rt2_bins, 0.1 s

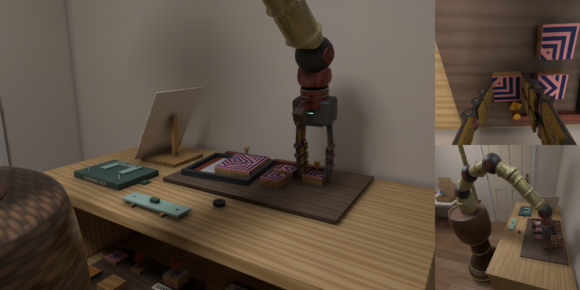R 788 -65 49, 17 3 -98, -15 99 0, 49. Base. Camera 14 -480 319, 70 68 -24, 69 -72 -1

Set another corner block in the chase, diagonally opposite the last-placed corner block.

0 128 128 133 128 128 128 171 128 128 128
